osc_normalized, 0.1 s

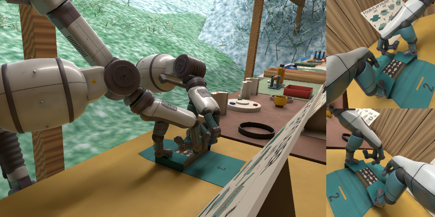R 720 199 31, 13 17 -98, 84 51 20, 30, tips 23 24 134, 24 93 137, 9 55 93. L 719 304 29, 13 -16 -98, -87 45 -19, 30, tips 23 -23 134, 24 -93 136, 9 -54 93. Base. Camera 1030 -337 335, -55 78 -28, 81 59 5

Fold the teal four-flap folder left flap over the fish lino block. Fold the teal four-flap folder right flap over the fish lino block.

[0.002, 0.001, 0.010, 0.000, 0.000, 0.000, 0.45, 0.000, 0.000, 0.000, 0.000, 0.000, 0.000, 0.000, 0.000, 0.000, 0.000, 0.001, 0.006, 0.000, 0.000, 0.000, 0.45, 0.000, 0.000, 0.000, 0.000, 0.000, 0.000, 0.000, 0.000, 0.000, 0.000, 0.000, 0.000]
